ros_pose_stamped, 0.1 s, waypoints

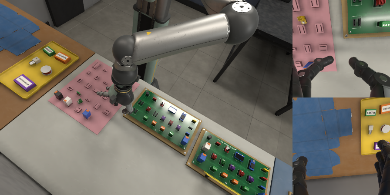R 536 -448 333, 0 0 -100, 0 100 0, 126, tips 0 -75 145, 23 74 147, 0 74 147, -23 74 147. L 528 271 112, 0 -7 -100, 10 99 -7, 28, tips 0 23 145, 23 -96 135, 0 -22 147, -23 -101 131. Base. Camera 795 484 728, -51 -21 -84, -56 82 13
right_pose: {position: {x: 0.5360, y: -0.4479, z: 0.3333}, orientation: {x: 0.000, y: -1.000, z: 0.000, w: 0.001}}
right_gripper: {position: 0.1261}
right_thumb: {thumb_x: 0.0000, thumb_y: -0.0753, thumb_z: 0.1451}
right_index: {index_x: 0.0230, index_y: 0.0736, index_z: 0.1467}
right_middle: {middle_x: 0.0000, middle_y: 0.0736, middle_z: 0.1467}
right_ring: {ring_x: -0.0230, ring_y: 0.0736, ring_z: 0.1467}
left_pose: {position: {x: 0.5277, y: 0.2713, z: 0.1118}, orientation: {x: -0.051, y: -0.998, z: 0.035, w: 0.000}}
left_gripper: {position: 0.0277}
left_thumb: {thumb_x: 0.0000, thumb_y: 0.0233, thumb_z: 0.1447}
left_index: {index_x: 0.0230, index_y: -0.0957, index_z: 0.1351}
left_middle: {middle_x: 0.0000, middle_y: -0.0220, middle_z: 0.1467}
left_ring: {ring_x: -0.0230, ring_y: -0.1012, ring_z: 0.1305}
base: {forward: 0.0000, left: 0.0000, turn_left: 0.000}

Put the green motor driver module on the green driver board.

right_pose: {position: {x: 0.5359, y: -0.4473, z: 0.3335}, orientation: {x: 0.000, y: -1.000, z: 0.000, w: 0.000}}
left_pose: {position: {x: 0.5357, y: 0.2390, z: 0.1119}, orientation: {x: -0.031, y: -0.999, z: 0.036, w: 0.002}}
left_gripper: {position: 0.0268}
left_thumb: {thumb_x: 0.0000, thumb_y: 0.0230, thumb_z: 0.1447}
left_index: {index_x: 0.0230, index_y: -0.0996, index_z: 0.1315}
left_middle: {middle_x: 0.0000, middle_y: -0.0222, middle_z: 0.1466}
left_ring: {ring_x: -0.0230, ring_y: -0.1021, ring_z: 0.1297}
base: {forward: -0.0001, left: 0.0002, turn_left: 0.000}
